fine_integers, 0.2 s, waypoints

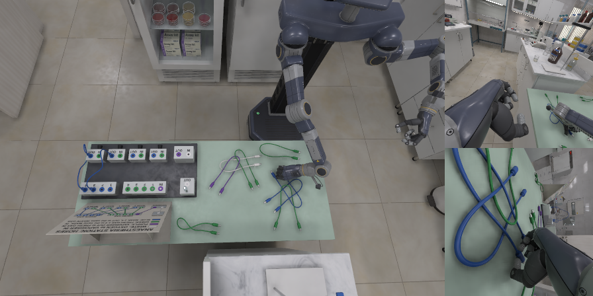R 563 -188 741, -50 -26 -83, 47 -88 0, 7, tips 18 31 107, 18 62 108, 6 43 74, -10 40 66, -21 39 60. L 504 234 1080, 20 -74 -64, -97 -26 0, 17, tips 17 -25 107, 17 -69 108, 6 -44 74, -10 -40 66, -22 -39 59. Base. Camera 897 -564 1963, -36 4 -93, 1 100 4
56265,-18785,74100,27879,6979,-8583,674,1762,3075,10671,1829,6185,10818,643,4314,7418,-990,4029,6593,-2139,3893,5967,50425,23386,108006,19549,-14929,9062,1661,1686,-2490,10657,1693,-6923,10779,638,-4379,7400,-985,-4038,6609,-2157,-3942,5913,0,0,0

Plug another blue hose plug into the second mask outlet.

56325,-18980,74032,27877,6984,-8586,253,1760,3314,10606,1830,5685,10818,642,4320,7433,-993,4031,6598,-2113,3894,5975,50422,23384,108007,19554,-14938,9061,1653,1658,-2493,10662,1672,-6926,10771,640,-4396,7358,-979,-3989,6558,-2137,-3933,5877,-4,-19,-1
